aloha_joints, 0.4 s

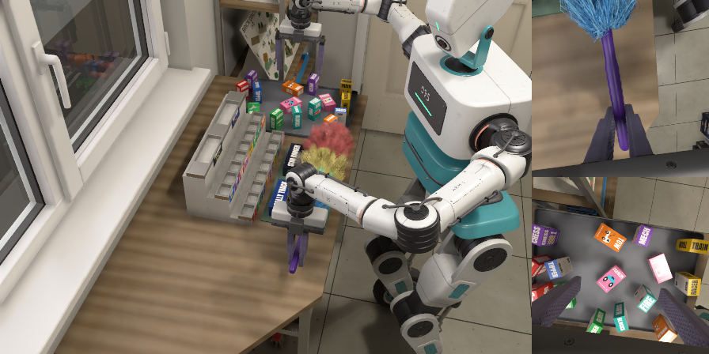R joints 130 102 -119 100 -96 101 -63, 316 -567 159, 0 0 -100, -89 45 0, 128. L joints 86 31 -97 89 81 -84 -58, 509 168 65, 5 10 -99, -89 45 0, 16. Torso joints 351. Base. Camera 784 1121 1255, -15 -72 -67, -98 21 -1
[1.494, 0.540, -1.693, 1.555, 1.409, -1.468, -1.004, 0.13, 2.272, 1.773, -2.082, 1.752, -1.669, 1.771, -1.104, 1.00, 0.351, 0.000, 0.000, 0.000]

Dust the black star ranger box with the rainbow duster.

[1.476, 0.282, -1.660, 1.108, 1.418, -1.469, -1.181, 0.00, 2.272, 1.773, -2.082, 1.751, -1.669, 1.771, -1.105, 1.00, 0.351, 0.000, 0.000, 0.000]
